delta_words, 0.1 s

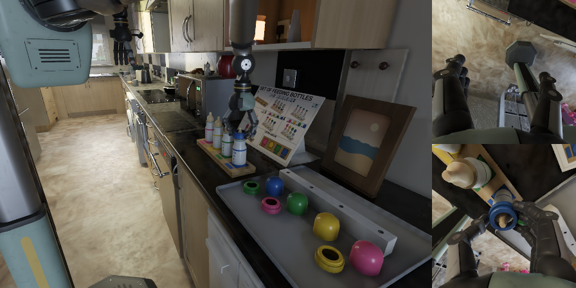R 88 262 776, 0 100 0, 98 0 -22, 50, tips 0 -35 144, 23 23 146, 0 33 146, -23 22 146. L -411 31 1102, 0 100 1, 63 1 -77, 126, tips 0 76 145, 23 -74 147, 0 -74 147, -23 -74 147. Base. Camera 1331, 0 37 93, 100 0 0

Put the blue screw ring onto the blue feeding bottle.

R left 2 down 3 away 1 close 15t500527492i500484495m500484497r500485495 L right 0 tipaway 0 B500500500
